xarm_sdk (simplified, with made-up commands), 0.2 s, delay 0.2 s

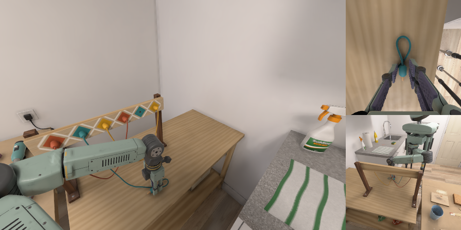R 575 -101 779, -1 3 -100, -97 -25 0, 28. Base. Camera 238 -37 1360, 78 -35 -51, -41 -91 0
arm.set_servo_cartesian([575.3, -100.7, 779.0, 179.8, 1.9, -75.8])
arm.set_gripper_position(196)
base.move(0.0, 0.0, 0.0)

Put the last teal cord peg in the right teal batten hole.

arm.set_servo_cartesian([575.8, -100.7, 775.6, 180.0, 1.7, -75.5])
base.move(0.2, 0.0, 0.0)
